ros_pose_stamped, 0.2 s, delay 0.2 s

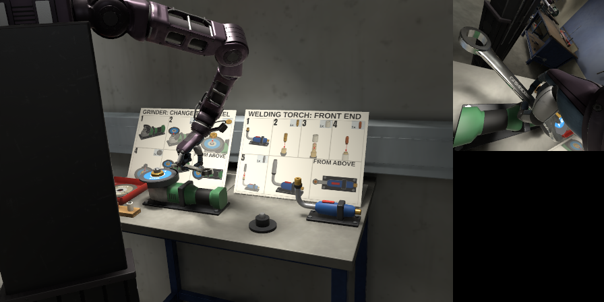R 247 -351 135, 0 0 -100, -23 97 0, 10, tips 16 23 91, 16 54 91, 6 37 53, -9 36 47, -18 35 43. Base. Camera -940 -122 550, 92 -27 -29, -30 -95 -7
pose: {position: {x: 0.2474, y: -0.3511, z: 0.1354}, orientation: {x: 0.114, y: -0.993, z: -0.002, w: 0.000}}
gripper: {position: 0.0098}
thumb: {thumb_x: 0.0158, thumb_y: 0.0231, thumb_z: 0.0906}
index: {index_x: 0.0156, index_y: 0.0537, index_z: 0.0912}
middle: {middle_x: 0.0056, middle_y: 0.0373, middle_z: 0.0531}
ring: {ring_x: -0.0088, ring_y: 0.0359, ring_z: 0.0470}
little: {little_x: -0.0184, little_y: 0.0351, little_z: 0.0426}
base: {forward: 0.0000, left: 0.0000, turn_left: 0.000}

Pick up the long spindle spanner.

pose: {position: {x: 0.2747, y: -0.3641, z: 0.1351}, orientation: {x: 0.347, y: -0.938, z: -0.003, w: 0.000}}
gripper: {position: 0.0000}
thumb: {thumb_x: 0.0161, thumb_y: 0.0292, thumb_z: 0.0878}
index: {index_x: 0.0166, index_y: 0.0462, index_z: 0.0875}
middle: {middle_x: 0.0056, middle_y: 0.0374, middle_z: 0.0531}
ring: {ring_x: -0.0090, ring_y: 0.0361, ring_z: 0.0469}
little: {little_x: -0.0181, little_y: 0.0351, little_z: 0.0425}
base: {forward: 0.0001, left: 0.0000, turn_left: 0.000}
